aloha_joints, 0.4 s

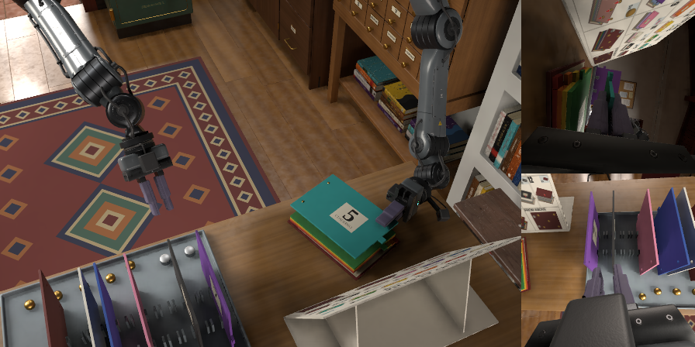R joints 40 61 -66 103 -25 -24 71, 557 -258 218, 62 30 -73, 49 -87 6, 19. L joints 15 29 -56 41 17 59 -46, 503 232 67, 69 -72 1, -1 0 100, 9. Torso joints 642. Base. Camera 1271 -58 1081, -68 1 -73, 3 100 -2
[0.267, 0.501, -0.979, 0.720, 0.302, 1.026, -0.811, 0.09, 0.696, 1.057, -1.159, 1.799, -0.438, -0.423, 1.245, 0.20, 0.642, 0.000, 0.000, 0.000]

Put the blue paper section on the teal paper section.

[0.274, 0.484, -0.975, 0.686, 0.297, 1.045, -0.813, 0.01, 0.680, 1.075, -1.166, 1.574, -0.302, -0.215, 1.207, 0.20, 0.641, 0.000, 0.000, 0.000]
